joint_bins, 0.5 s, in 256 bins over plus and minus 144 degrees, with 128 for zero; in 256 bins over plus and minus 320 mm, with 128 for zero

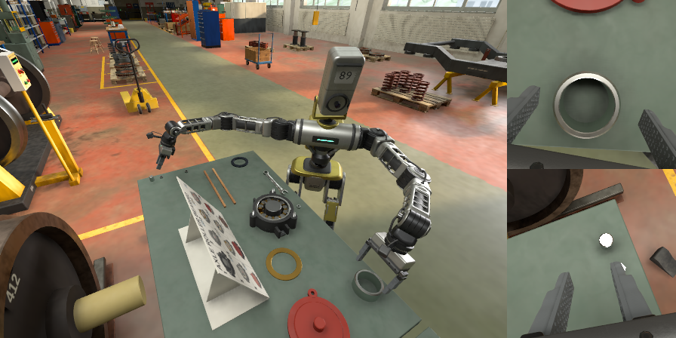R joints 99 100 -90 64 -106 70 21, 289 -793 109, 27 -42 -87, -83 -55 0, 40. L joints 87 21 -73 44 -94 84 -34, 642 170 94, 17 -26 -95, -83 -55 0, 103. Torso joints 356. Base. Camera 1127 -95 774, -79 -19 -58, -24 97 0

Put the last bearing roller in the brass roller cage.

124 124 124 119 131 121 132 93 128 128 128 128 128 128 128 240 128 128 128 128
